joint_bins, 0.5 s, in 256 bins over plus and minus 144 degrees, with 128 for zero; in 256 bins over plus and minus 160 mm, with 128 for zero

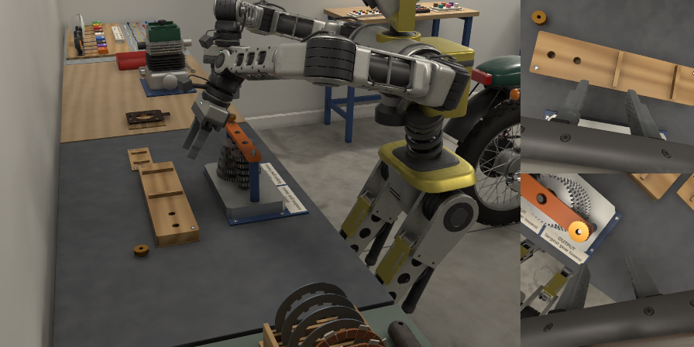R joints 99 49 -80 109 -80 95 9, 426 -169 209, 10 13 -99, 80 -60 0, 48. L joints 109 16 -110 90 -102 68 79, 554 36 151, 50 1 -87, 3 -100 0, 48. Torso joints 372. Base. Camera 710 1248 648, -23 -88 -42, -97 26 -1

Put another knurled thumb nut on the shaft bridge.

129 115 127 119 129 134 115 110 122 134 125 118 128 119 114 112 128 128 128 128
